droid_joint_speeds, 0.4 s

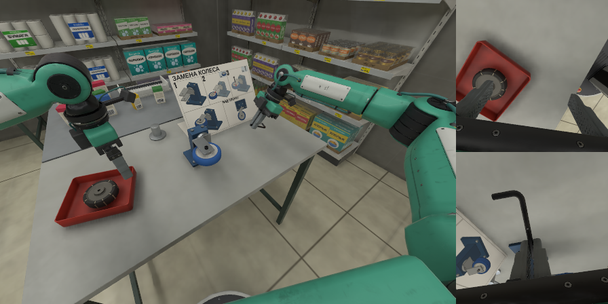R joints 93 46 -92 80 -64 75 -73, 687 -237 974, 1 47 -88, -97 -21 -12, 6. L joints 101 48 -84 116 103 -100 13, 494 202 1052, 0 1 -100, -84 -54 0, 110. Torso joints 577. Base. Camera 136 -17 1373, 71 -15 -69, -20 -98 0

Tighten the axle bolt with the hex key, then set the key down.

[-0.02, -0.16, -0.22, -0.26, -0.47, 0.33, -1.41, 1.00, 0.00, 0.00, 0.00, 0.00, 0.00, 0.00, 0.00, 0.00, -0.001, 0.000, 0.000, 0.000]
